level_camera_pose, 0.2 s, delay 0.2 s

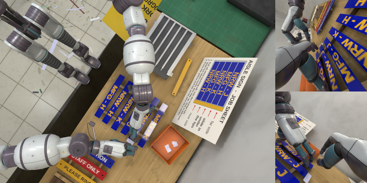R -32 924 -207, 61 78 -14, 76 -63 -18, 10, tips 21 36 153, 23 80 155, 9 54 93. L 39 998 -99, 43 86 -29, 52 3 85, 119, tips 22 38 137, 30 -153 137, 6 -154 138. Base. Camera 1041, 0 100 8, 100 0 0
R492731198561578486576437482010t500500500i500500500m500500500 L510749225543586471552503585119t500500500i500500500m500500500 B500500500

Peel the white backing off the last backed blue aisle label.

R482742201565575488574434485012t499498500i499502500m500500501 L510749225543585471552503586119i500500499
